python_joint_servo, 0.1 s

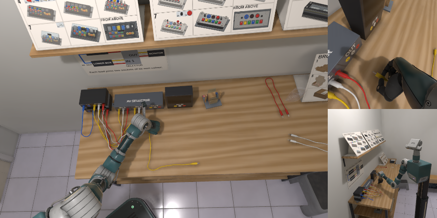R joints 23 3 70 94 -24 -89 58, 328 -553 38, 42 21 -88, -54 -72 -43, 1, tips 19 35 106, 19 56 108, 6 45 62, -10 43 56, -22 42 51. Torso joints 853. Base. Camera -161 -434 1276, 38 -18 -91, -61 -79 -10
arm.servo_j([0.399, 0.059, 1.230, 1.637, -0.425, -1.548, 1.017])
arm.gripper.move(0.001)
arm.move_thumb(0.019, 0.035, 0.106)
arm.move_index(0.019, 0.056, 0.108)
arm.move_middle(0.006, 0.045, 0.062)
arm.move_ring(-0.010, 0.043, 0.056)
arm.move_little(-0.022, 0.042, 0.051)
torso.move(0.853)
base.move(0.000, 0.000, 0.000)

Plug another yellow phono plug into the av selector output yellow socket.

arm.servo_j([0.413, 0.078, 1.224, 1.598, -0.438, -1.541, 1.030])
arm.gripper.move(0.000)
arm.move_thumb(0.020, 0.040, 0.103)
arm.move_index(0.019, 0.052, 0.105)
arm.move_middle(0.006, 0.045, 0.063)
